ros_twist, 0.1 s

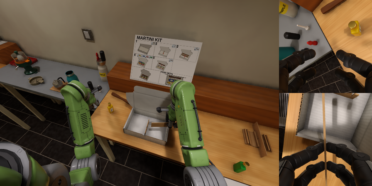R 473 -105 980, 0 -1 -100, 99 15 -1, 0, tips 18 -7 145, 18 6 146, -18 7 146, -18 -6 146. L 534 364 1027, 54 20 -82, -57 -63 -53, 33, tips 18 25 147, 18 -25 147, -18 -25 147, -18 25 146. Base. Camera 113 13 1571, 69 11 -72, 15 -99 0

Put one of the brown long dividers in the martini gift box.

right_twist: {linear: {x: 0.001, y: 0.236, z: -0.009}, angular: {x: 0.00, y: 0.01, z: -0.52}}
right_gripper: {position: 0.000}
right_thumb: {thumb_x: 0.000, thumb_y: 0.000, thumb_z: 0.000}
right_index: {index_x: 0.000, index_y: 0.000, index_z: 0.000}
right_middle: {middle_x: 0.000, middle_y: 0.000, middle_z: 0.000}
right_ring: {ring_x: 0.000, ring_y: 0.000, ring_z: 0.000}
left_twist: {linear: {x: 0.000, y: 0.000, z: 0.000}, angular: {x: 0.00, y: 0.00, z: 0.00}}
left_gripper: {position: 0.034}
left_thumb: {thumb_x: 0.000, thumb_y: 0.000, thumb_z: 0.000}
left_index: {index_x: 0.000, index_y: 0.000, index_z: 0.000}
left_middle: {middle_x: 0.000, middle_y: 0.000, middle_z: 0.000}
left_ring: {ring_x: 0.000, ring_y: 0.000, ring_z: 0.000}
cmd_vel: {linear: {x: 0.000, y: 0.000}, angular: {z: 0.00}}
